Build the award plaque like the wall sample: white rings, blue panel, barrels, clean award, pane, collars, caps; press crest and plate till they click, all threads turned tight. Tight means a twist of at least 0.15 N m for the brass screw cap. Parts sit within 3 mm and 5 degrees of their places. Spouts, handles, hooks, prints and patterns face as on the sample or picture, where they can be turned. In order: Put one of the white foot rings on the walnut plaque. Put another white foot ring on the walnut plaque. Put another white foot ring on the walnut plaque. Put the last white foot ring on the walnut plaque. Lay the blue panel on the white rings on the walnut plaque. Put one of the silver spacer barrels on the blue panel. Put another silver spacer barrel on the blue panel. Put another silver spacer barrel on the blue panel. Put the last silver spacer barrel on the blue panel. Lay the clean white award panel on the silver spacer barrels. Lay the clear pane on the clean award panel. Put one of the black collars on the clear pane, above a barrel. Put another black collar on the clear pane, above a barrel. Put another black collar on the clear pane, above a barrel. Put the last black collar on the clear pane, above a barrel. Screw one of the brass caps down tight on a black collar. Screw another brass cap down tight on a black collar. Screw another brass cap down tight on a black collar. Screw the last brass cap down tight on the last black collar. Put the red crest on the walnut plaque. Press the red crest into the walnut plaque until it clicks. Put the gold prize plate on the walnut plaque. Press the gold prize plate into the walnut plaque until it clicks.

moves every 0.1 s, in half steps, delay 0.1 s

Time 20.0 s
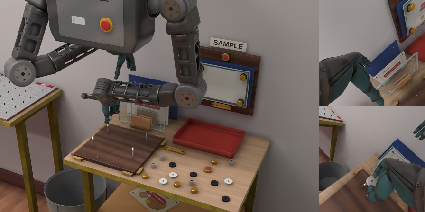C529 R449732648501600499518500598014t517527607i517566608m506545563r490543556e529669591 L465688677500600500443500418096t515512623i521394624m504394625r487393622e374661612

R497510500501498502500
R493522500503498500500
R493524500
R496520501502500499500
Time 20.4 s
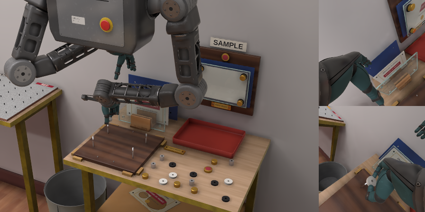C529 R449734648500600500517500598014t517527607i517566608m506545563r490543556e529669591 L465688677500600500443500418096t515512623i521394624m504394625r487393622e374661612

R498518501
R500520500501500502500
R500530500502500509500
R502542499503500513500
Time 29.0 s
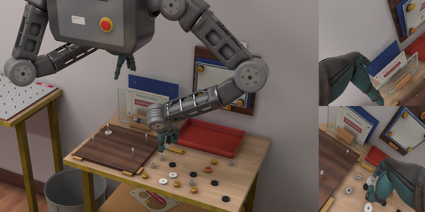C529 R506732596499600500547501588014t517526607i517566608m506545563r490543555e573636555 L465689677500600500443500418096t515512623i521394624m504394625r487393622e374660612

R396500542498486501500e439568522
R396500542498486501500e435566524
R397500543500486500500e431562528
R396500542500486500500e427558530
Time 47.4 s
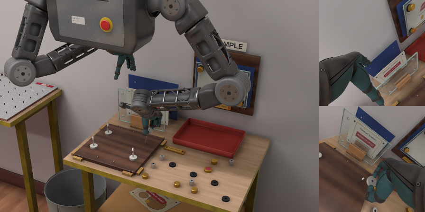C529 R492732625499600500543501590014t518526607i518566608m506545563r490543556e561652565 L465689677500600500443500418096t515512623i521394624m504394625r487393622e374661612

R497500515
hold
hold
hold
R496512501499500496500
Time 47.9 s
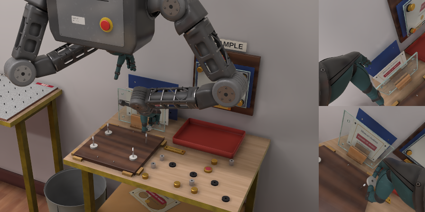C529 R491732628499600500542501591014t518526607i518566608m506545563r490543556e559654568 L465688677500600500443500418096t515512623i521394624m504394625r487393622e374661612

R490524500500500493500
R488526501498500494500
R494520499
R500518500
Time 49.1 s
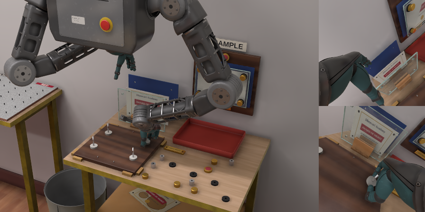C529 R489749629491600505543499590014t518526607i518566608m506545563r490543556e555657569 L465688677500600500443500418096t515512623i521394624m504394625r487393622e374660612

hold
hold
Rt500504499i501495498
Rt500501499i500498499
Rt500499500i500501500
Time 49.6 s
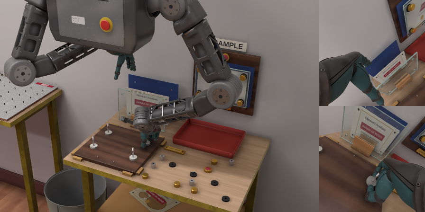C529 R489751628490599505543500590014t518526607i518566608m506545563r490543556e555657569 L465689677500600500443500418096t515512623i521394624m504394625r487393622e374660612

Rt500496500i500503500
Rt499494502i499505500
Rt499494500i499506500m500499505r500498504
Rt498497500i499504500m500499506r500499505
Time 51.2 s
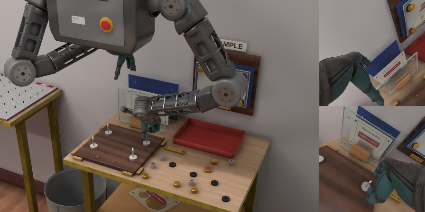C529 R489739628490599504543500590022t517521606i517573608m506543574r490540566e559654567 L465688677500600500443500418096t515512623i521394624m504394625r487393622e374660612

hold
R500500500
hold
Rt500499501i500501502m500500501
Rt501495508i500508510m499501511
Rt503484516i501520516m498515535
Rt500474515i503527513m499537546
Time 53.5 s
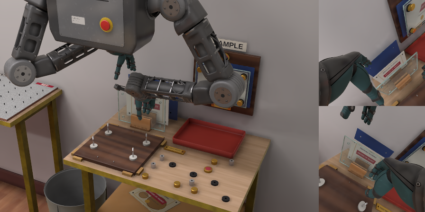C529 R485717639495600508543495590035t515522625i523572626m506572625r490540566e557656570 L465688677500600500443500418096t515512623i521394624m504394625r487393622e374661612

R497454545504500495500t500504500m500495500
R501456547504500495500t500505500m500496500
R503460550505500494500t500503499i500497499m500498499
R506464554506500495500t501508498i500495499m500495499r500500498
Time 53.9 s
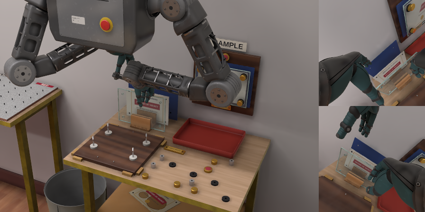C529 R484708648499599510543491590019t515530625i523563626m506564626r490540566e555659576 L465689677500600500443500418096t515512623i521394624m504394625r487393622e374660612

R510470556505500494500t500501500i501500500m500499500r500500501
R513476556504500495500i500502500r500500501e496506538
R515482559505500494500e498506540
R518486559505500494500i500501500e499504538
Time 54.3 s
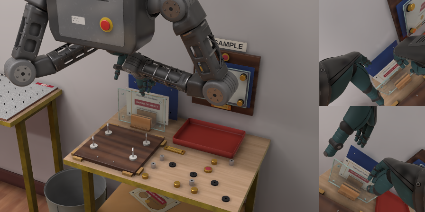C529 R486702660502599514542487590015t515532624i524562625m506562625r490540566e553661582 L465689677500600500443500418096t515512623i521394624m504394625r487393622e374660612

R519492558504500495500e498502534
R521496560504502495500e500500533
R522498561505502496500
R522500561505500496500
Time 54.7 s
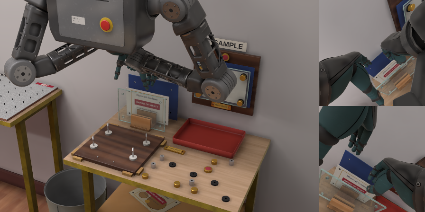C529 R490701672507598517542482589016t515532625i524563625m506562625r490540566e553661589 L466688677500600500443500418096t515512623i521394624m504394625r487393622e374661612

R521504560
R519504561502500496500
R515502562e495498539
R510500563e494498542
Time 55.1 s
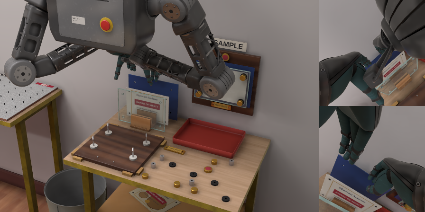C529 R494701684509598519542479589016t515532625i524563625m506562625r490540566e552661595 L465689677500600500443500418096t515512623i521394624m504394625r487393622e374661612

R504496555
R501494544
R499496528
hold
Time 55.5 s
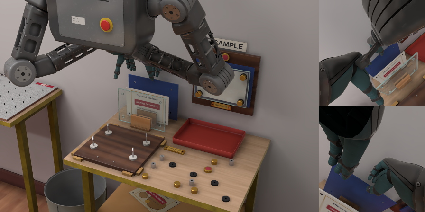C529 R495701694506598521539478589016t515532625i524563625m506562625r490540566e552660601 L465689677501600499442499418096t515512623i521394624m504394625r487393622e374661612

R497502502495508496500
hold
hold
Re496496521
Re512484541 Lt501501500
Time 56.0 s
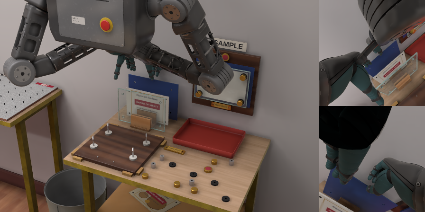C529 R495701695506598520539479590016t515532625i524563625m506562625r490540566e552660602 L465688677501600499442500418096t515512623i521394624m504394625r487393622e374660612

Re524472557
R498500501e523466563
Re520462563
Re517460565
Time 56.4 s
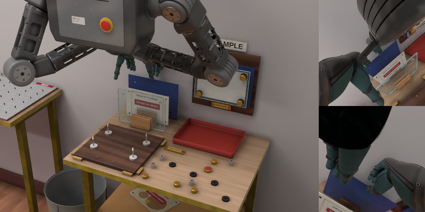C529 R495701695506598520539479589016t515532625i524563625m506562625r490540566e558655610 L465688677501600499442500418096t516513623i521394624m504394625r487393622e373660612

R498500501e513460566
Re510458566 Lt500499500
Re504456565
Re500456563
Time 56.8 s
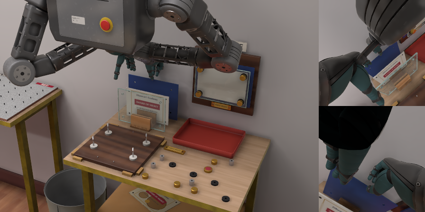C529 R495701695506598520539479589016t515532625i524563625m506562625r490540566e563646621 L465688677501600499442500418096t516513623i521394624m504394625r487393622e373660612

Re495470546
Lt499500500
hold
hold
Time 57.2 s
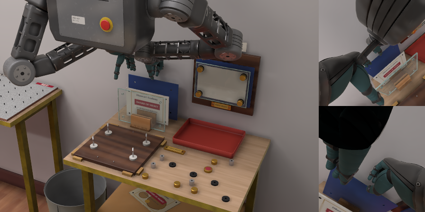C529 R495701695506598520539479589016t515532625i524563625m506562625r490540566e565639628 L465688677501600499442500418096t515512623i521394624m504394625r487393622e373660612

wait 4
Lt501499500
hold
Lt501499500
Lt501498500
R497506502495510494500 Lt501497500
R496516505494512492500
R496528505494512492500 Lt500498501
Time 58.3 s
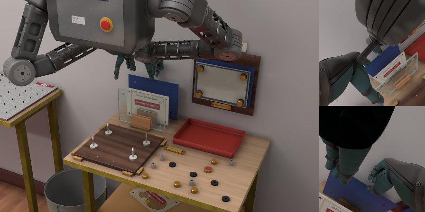C529 R495701695506598520540479589016t515532625i524563625m506562625r490540566e565639628 L465689677501600499443500418096t516508623i521394624m504394625r487393622e373660612

R500538503t500503500i500498500m500498500
R500538500496512491500t500506500i500495500m500495500
R498530497i500495500
R498518497t500505500i500495500m500495500e484506509 Lt499503500
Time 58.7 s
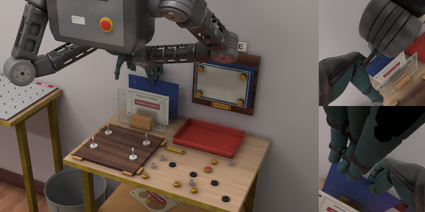C529 R495708696509598518543480588009t515535625i524559626m506559625r490540566e562642629 L465688677501600500442500418096t516507624i521394624m504394625r487393622e374660612

Rt500505500i500494500m500495500 Lt499505499
Rt500505500i500494500m500495500
Rt500503499i499496499m500498499
Rt502519492i498492496m500492495r500500498
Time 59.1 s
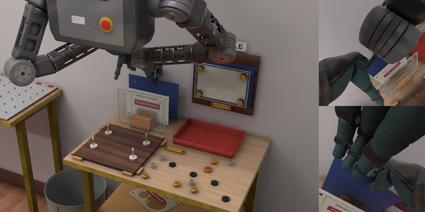C529 R495709696511598517544480587001t515538625i524554626m506555626r490540566e560642630 L465688677500600500443500418096t515512623i521394624m504394625r487393622e374660612

R500502500t504534482i496485492m499485490r500500497
Rt506541475i495481490m498481488r500500497 Lr500504501
Rt506539476r500500497 Li501500500m501500500r500524499
Ri495480490m498480488r500500497 Li502500500m502500500r501557481
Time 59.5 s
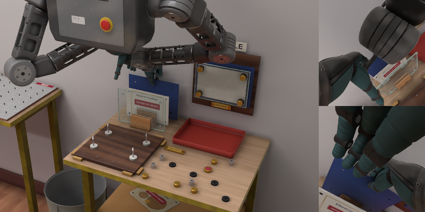C529 R495709695511598517544480587000t515542624i525554625m507554625r490540563e560642630 L465689677500600500443500418096t515512623i521394624m504394625r487396622e374660612

Ri494480490m497480488r500500497 Li502500500r502558455
Rr500501497 Lr503536450
hold
Rt506538477r500501497
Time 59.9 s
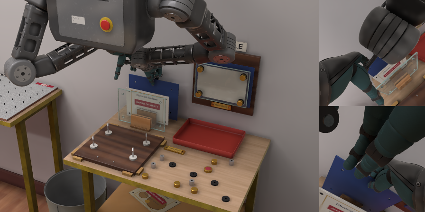C529 R495709695511598517544480588000t515542624i524554625m507554625r490541559e560642630 L465688677500600500443500418096t515512623i523394624m506394625r490460575e374660612

Lr500500495
Lr500499497
Rr500501499
R501498502 Lt500487501i500511501m500508500
R501496502 Lt500483501i500515501m500512500
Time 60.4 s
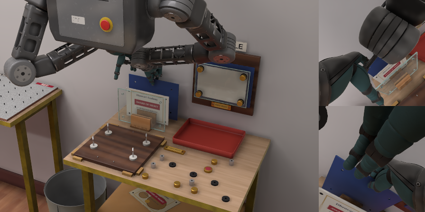C529 R495709695511598517544480588000t515542624i524554625m507554625r490542556e560642630 L465689677500600500443500418096t515512623i523394624m506394625r490460567e374660612

R501494502 Lt500485501i501513500m500512500
R501490502 Lt500487500i501511500m500512500
R500484503496500501500 Lt500486500i500512500m500512500
R498466501488500507500 Lt500486500i500512500m500512500
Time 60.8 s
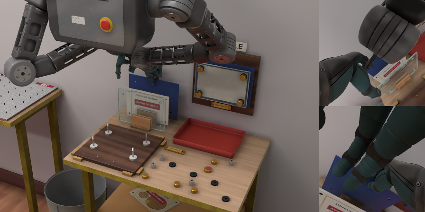C529 R495709695511598517544480588000t515542624i524554625m507554625r490542556e560642630 L465689677500600500443500418068t515493624i524412625m506408625r490460566e374660612

R497448500479500511500 L497502502497498500500t500489500i500512500m500512500
R498432497475500514500 L489508506492492499500t500492500i500510500m500512500
R492410499476500518500e524466515 L474528505484484499500t500498500i500505500m500510500e494496495
R486378501480500523500e529458518 L459548506477476500500t500498500i500503500m500505500e482494499
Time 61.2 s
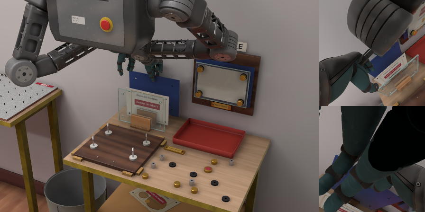C529 R496703694512599507545488589000t515542624i524554625m507554625r490543556e561640631 L466686677502600499444500417037t515478624i524427625m506424625r490460566e376661612

R478352501e537452512 L449568506472472499500t500496499i500503499m500502499r500500499e469490506
R499514506502496506500e504506489 L506508498500502500500t501484496i499508498m500505497r500500497
Lt503473492i498513497m500510496
R496542508503496518500 L507520500496502505500t503474491i498511497m500510496r500500497
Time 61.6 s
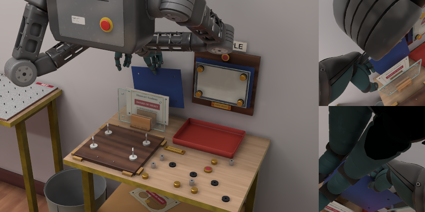C529 R497694692526597503546485587000t515542624i524553625m507554625r490543556e558637637 L463681678506600497449500414028t515474623i524433624m506431624r490460565e375661612

Lt502483494m500506498r500500497
L505512504500500503500t501489497i500507499m500507499r500500497
R503514490 L500502500t497527509i502488504m501491505r500500504
Re517490482 L500490500t497533509i502488503e504492499
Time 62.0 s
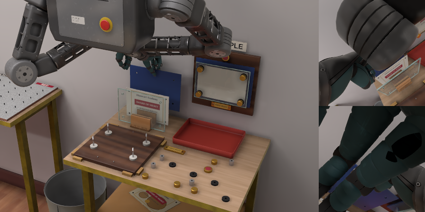C529 R497698694525597508546481587000t514543623i524554625m507556626r490543556e557639636 L464684678504600496448499415000t518452617i522443622m506442621r490460561e375661612

Re511484484 L497478500t497534506m500490503e503480500
Re505478486 L499472498t498520500e500470500
R501514494e501482489 L499474498t500504500e500474500
Re500488493 L499482498t501491499e500480500
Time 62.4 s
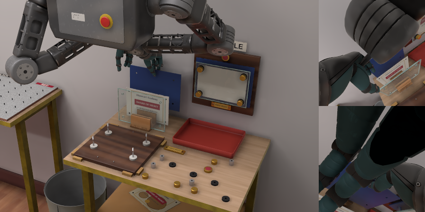C529 R496698694519598506546485588000t514543623i524554625m507555625r490543556e559636634 L464680678504600496448498414042t514488626i524431625m506431625r490460566e376658612

Lt501487499e500490500
Lt501490499
hold
hold
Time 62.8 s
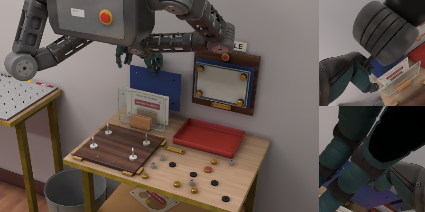C529 R497698694519598506546486588000t514543623i524554625m507555625r490543556e558634634 L464678678504600496448498414032t515478624i524431625m506431625r490460566e376655612

L499498498501500502500t500501500i500498500m500498500
Rm498480488r500501500 L494502505502498506500t500508500i500491500m500491500e500504513
L485504514504496512500e498508524
R500514493 L473506521509494518500e498508524
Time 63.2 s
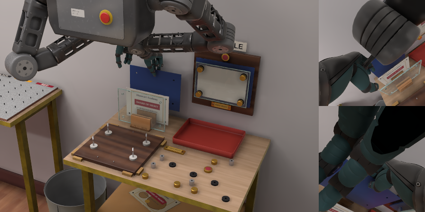C529 R496698694518598506546486588000t514543623i524554625m506555625r490543556e559634634 L463678679502600496449498414041t515481624i524425626m506425625r490460566e376655613

L463506524510492523500e497504515
L451508525509492526500e494502512
L443508528509490526500t500495500i500505500m500505500
L438516527510492523500t500494500
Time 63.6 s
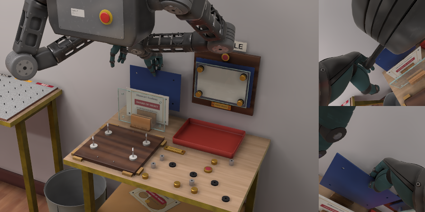C529 R496698694518598506546486588000t514543623i524554625m506555625r490543556e559634634 L455680684486599502454496411047t515484624i524422625m506422625r490460566e375656616

L435528527507494515500i500505500m500505500
L431550528502496499500t500490498i499505499m500504499r500500499
L428566527498498484500t499500500i500501500m501500500r500501500
L428576525496500475500t500502500m500499500
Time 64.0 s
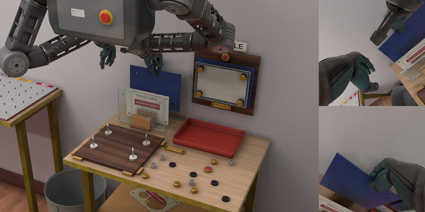C529 R496698694518598506546486588000t514543623i524554625m506555625r490543556e559634634 L442687690481598505458496409031t515475624i524429625m506429625r490460566e367653617

L433574524495500474500t500504501m500499501
L449558519497500480500
L464538512497500487500r500499500
L484518505
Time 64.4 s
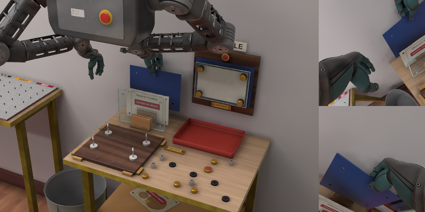C529 R496698694518598506546486588000t514543623i524554625m506555625r490543556e559634634 L430700694496600502458500409036t515479624i524428625m506427626r490460566e351642615

hold
hold
hold
hold
hold
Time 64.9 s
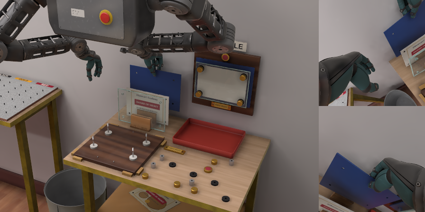C529 R496698694518598506546486588000t514543623i524554625m506555625r490543556e559634634 L429701695497600502458500409036t515479625i524428625m506427626r490459566e349640615

hold
L500502497
hold
Rt506537477i495479489m499481489
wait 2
R501506492 Lt500496499i500502499m500503499
R500498490496500501500 Lt501485497i499507499m500507498r500500498
